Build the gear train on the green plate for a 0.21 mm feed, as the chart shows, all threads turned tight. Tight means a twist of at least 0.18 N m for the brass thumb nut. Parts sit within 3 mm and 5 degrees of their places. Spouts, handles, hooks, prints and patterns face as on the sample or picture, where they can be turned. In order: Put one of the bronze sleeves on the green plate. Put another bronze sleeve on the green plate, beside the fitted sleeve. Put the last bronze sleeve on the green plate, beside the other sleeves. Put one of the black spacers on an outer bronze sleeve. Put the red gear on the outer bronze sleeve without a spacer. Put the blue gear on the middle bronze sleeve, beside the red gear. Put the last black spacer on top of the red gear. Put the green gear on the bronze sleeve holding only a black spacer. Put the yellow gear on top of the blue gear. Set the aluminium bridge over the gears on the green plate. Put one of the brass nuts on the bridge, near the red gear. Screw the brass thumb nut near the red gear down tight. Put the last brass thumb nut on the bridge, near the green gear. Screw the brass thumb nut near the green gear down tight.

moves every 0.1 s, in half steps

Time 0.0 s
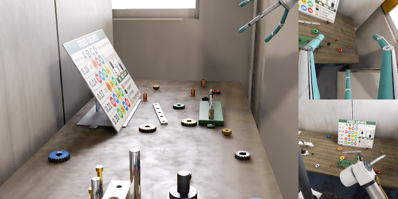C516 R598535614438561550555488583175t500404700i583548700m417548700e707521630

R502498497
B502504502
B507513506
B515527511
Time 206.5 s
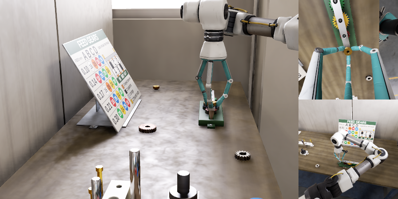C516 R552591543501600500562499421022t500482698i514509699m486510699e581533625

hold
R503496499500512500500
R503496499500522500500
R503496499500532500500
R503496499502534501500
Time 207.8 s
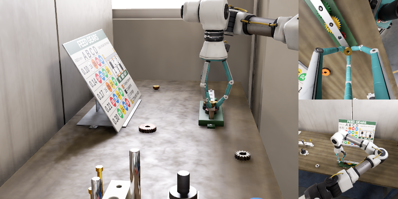C516 R552591543501600500535500406022t500482698i514509699m486510699e581532625

R503496499500508500500
R503496499500520500500t500528490m539474478
R504496500500530500500
R504496500500534500500
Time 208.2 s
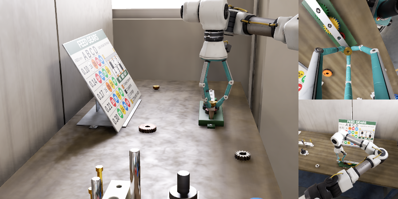C516 R552591543501600500527499404022t500482698i514509699m486510699e581532626

R504496500500536500500
R503496499500534500500
R504496500502526501500
hold
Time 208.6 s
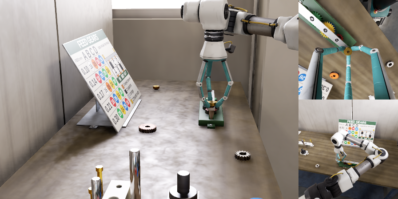C516 R552591543500600499507499400022t500482698i514509699m486510699e582532626

hold
hold
Rt500524492i467482484m534478482
R503496502500496500500t500510497i485492495m515490494
R503496502500484500500t500499500i500500501m500500501
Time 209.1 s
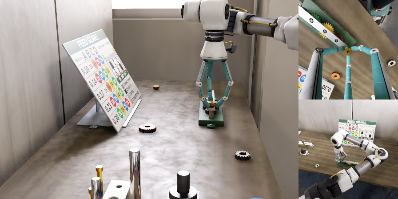C516 R552591543500600500505500400022t500482698i514509699m485510699e582532626

R503498499500470500500t500499500i501500500m499500500
R503498499500436500500t500498500i501500499m499500500
R503498499500404500500t500498500i501500499m499501499
R503498499500380500500t500497500i503501500m499502500
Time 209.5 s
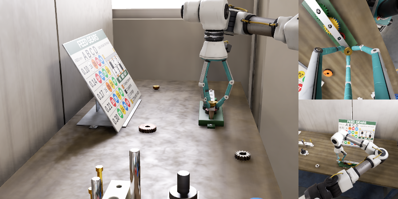C516 R552591543500600500536500407028t500479698i516511699m482511699e582532626

R503498499502372501500i503501500m498502500
R504498498502370501500t500500499i502501500m499501500
R504496498502370501500t500500501i503501500m498501500
R504496498500370500500t500499501m498500500
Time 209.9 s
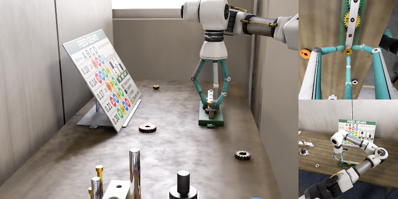C516 R552591543500600500591500458032t500478698i519512699m481513699e581532625

R503496499500378500500t500498501m498500500e502504504
R503498499500414500500t500498500
R501498498499454502500
Ri501498500
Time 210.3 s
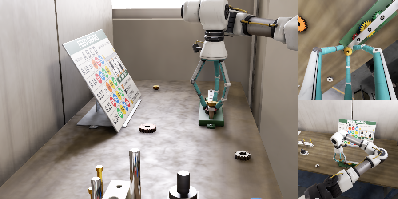C516 R552591543500600501599500513036t500475699i521513699m479513700e581533625

hold
R503498499i501499500
Rt500502500i499499500m502498500
Rt500504500i497498500m504497500
hold
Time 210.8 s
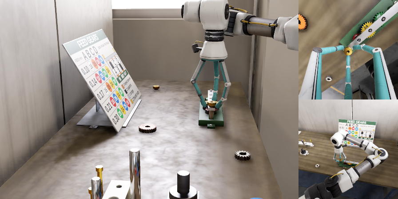C516 R552591543500600500599500514033t500477699i520512699m481511699e581533625

Rt500504500i497498500m504498500
Rt500504500i497498500m504498500
Rt500500501i497498501m505498500
Rt500499500i497498500m500500499
Ri496498500m500500499
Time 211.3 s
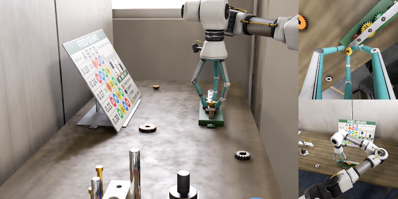C516 R552591543500600500599500514027t500479700i517509700m483510700e581533625

Rt500508498i492496498m510495497
Rt500520494i478487491m525486491
Rt500530488i465480482m538478481
Rt500524491i470483486m531482486
Rt500522492i472484487m529483487
R504496498500502500500t500521493m529482487
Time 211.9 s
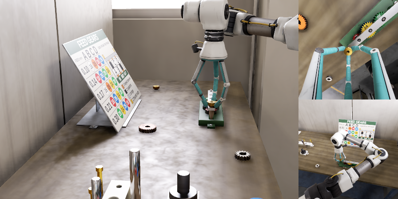C516 R552591543500600500599500514022t500482698i515508699m485509699e581533625

R504498498500506500500
R504498498500518500500
R504498500500528500500
R503498499500538500500t500524491i467484485m532479484
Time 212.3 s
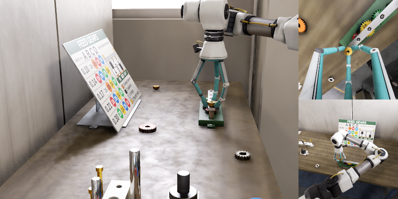C516 R552591543500600500600500506022t500482699i516507699m486510699e581533625

R503498499500538500500t500521492i470487487m527480486
R503498499502528501500t500524491i466486485m530477484
Rt500527489i462484482m533473481
Rt500531488i459482480m536470479
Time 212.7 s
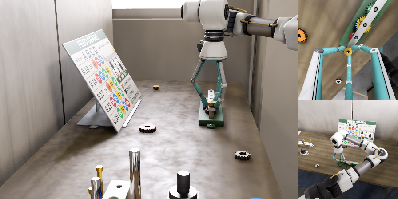C516 R552591543500600500599500489022t500482698i516507699m487512699e581533625

hold
Rt500527490i463484483m532472482
R503498499500502500500t500530488i460482480m536470479
R503498499500512500500
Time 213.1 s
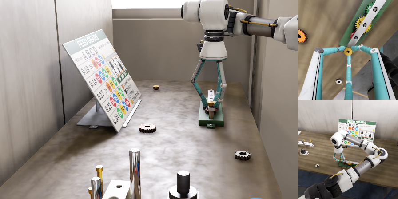C516 R552591543500600500599500488022t500482698i515508699m486511699e581533625

R503498499500522500500
R503498499500530500500
R503498499500530500500t500523492i468487486m527474485
R503496499500522500500t500521493i471489488m525475487
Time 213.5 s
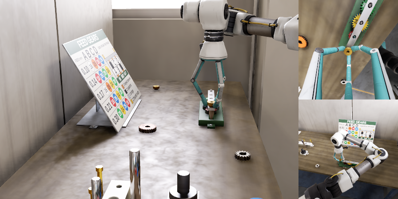C516 R552591543501600500597499474022t500482698i514509699m486510699e581533625

hold
Rm527477486
Ri475484488m530480485
Rt500524491i473481486m536481483
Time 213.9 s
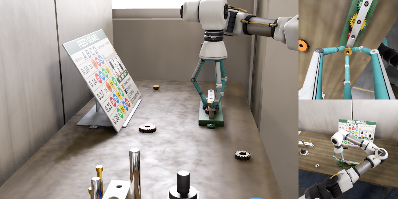C516 R552591544501600500595499469022t500482699i511512699m482506700e581533625

R502498497502502501500t500529489i468477482m542479479
R502498497502510501500t500530488i466476481m544478477
R504496498500518500500m544479477
R504496498500526500500i466475480
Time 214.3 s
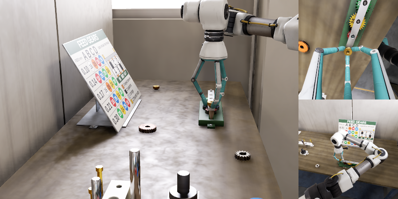C516 R552591543501600500593500465022t500482698i512511699m483507699e581533625

R503496499500528500500
R503498499500530500500t500523492i473481487m535483484
R503496499500528500500t500521493i475483488m532484485
R503496499500520500500
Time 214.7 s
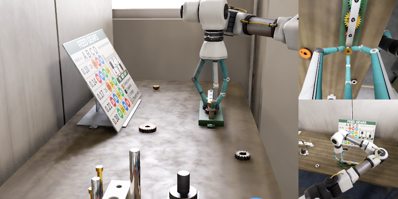C516 R552591543501600500586499449022t500482699i514509699m485509699e581533625

hold
hold
hold
R503498499501508503500m530481486
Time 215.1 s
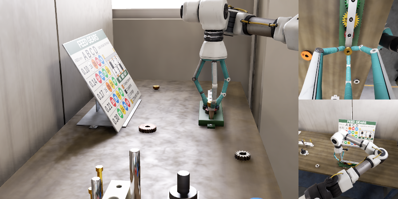C516 R552591543501600500584499445022t500482699i514509699m485510699e581533625

R503498499502514501500
R503496499500520500500
R503496499500520500500
R503496499500520500500
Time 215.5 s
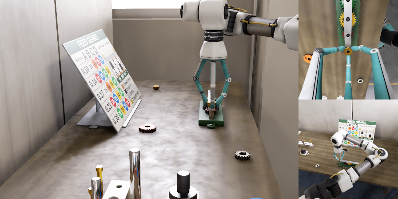C516 R552591543501600500577500436022t500482699i514509699m485510699e581533625

R504498500500520500500
R503498499500520500500
R503496499500518500500
R503496499500512500500
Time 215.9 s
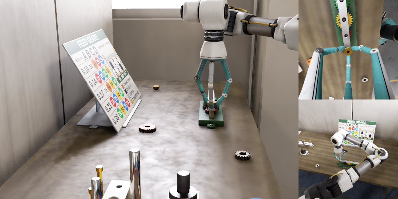C516 R552591543501600500570499428022t500482699i514509699m485510699e581532625

hold
hold
hold
R503498499502510501500
R503498499502520501500
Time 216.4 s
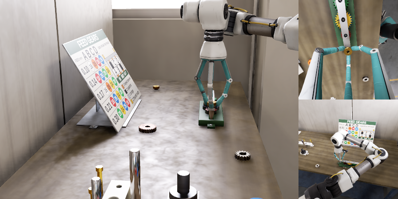C516 R552591543501600500568499427022t500482699i514509699m485510699e581533625

R503498499500528500500
R503496499500528500500
R504496500500528500500t500521493i474483487m529480485
R503496499500526500500
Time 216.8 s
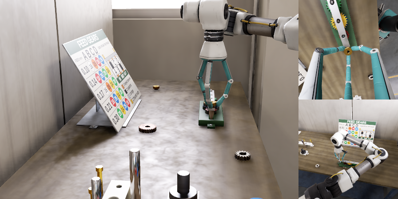C516 R552591543501600500555500417022t500482699i514509699m485510699e581532625

R503496499500520500500
hold
hold
Rt500522493i472481487m532479484
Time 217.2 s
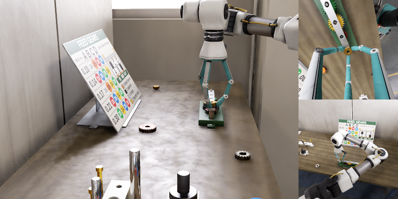C516 R552591543501600500548499412022t500482699i514509699m485509699e581532625

Rt500521493i474482488m530481485
R504498500500502500500
R504498500500510500500
R504496500500520500500
R503496499502526501500t500522493i473482487m532479484
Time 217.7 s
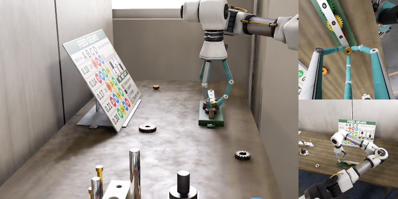C516 R552591543501600500541499409022t500482699i514508699m485510699e581532626

R503496499502530501500t500526491i469480484m535477481
R503498499500530500500t500528489i464479481m538473478
R503496502500530500500t500530488i462479480m539472477
R503496502500520500500m538471477
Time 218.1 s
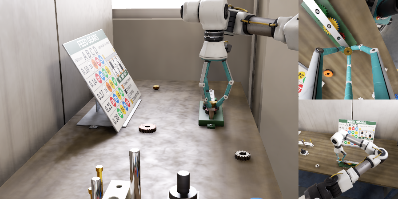C516 R552591543501600500525500403022t500482698i515507699m487511699e581532625

Ri461480480m537470477
hold
hold
R503498499500508500500
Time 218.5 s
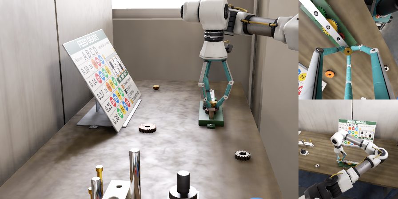C516 R552591543501600500522500402022t500482698i515508699m486511699e581532625

R503496499500516500500
R504496500500522500500i461481480m537469477
R504496500500524500500
hold
